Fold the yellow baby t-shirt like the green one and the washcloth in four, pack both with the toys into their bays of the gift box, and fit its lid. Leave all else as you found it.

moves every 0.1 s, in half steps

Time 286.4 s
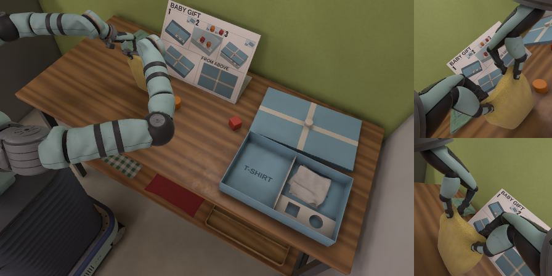C556 R460696463481597513522491597004t514525605i518541605m504542606e475662361 L442697472521598493433509426003t513473605i519458606m504456605e343664461

hold
hold
R496496500 L494496500
hold
hold
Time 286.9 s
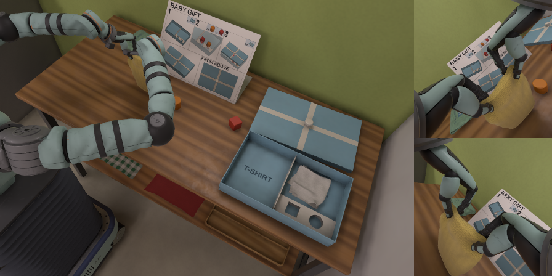C556 R460696463481597513522491597004t514525605i518541605m504542606e475662361 L442697472521598493433509426003t513473605i519458606m504456605e342664462

hold
hold
hold
hold
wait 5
B500499500
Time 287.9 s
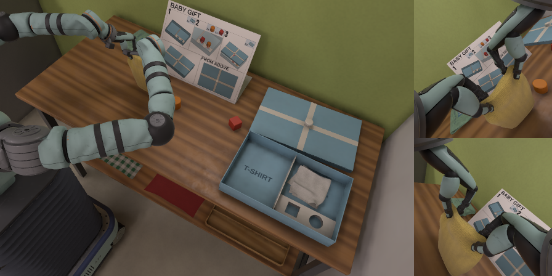C556 R460696463481597513522491597004t514525605i518541605m504542606e475662361 L442697472521598493433509426003t513473605i519458606m504456605e342664462

B501493500
B502485500
B503477500
B503470500
R504498494 B504463499
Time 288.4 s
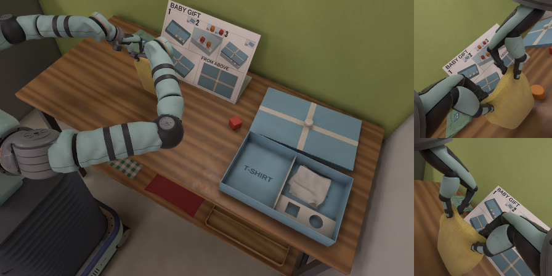C556 R468696459482597513522491597004t514525605i518541605m504542606e484662357 L450697468521597492433509426003t513473605i519458606m504456605e351664458

B505456499
B506451499
B506446499
B507441499
B507437499
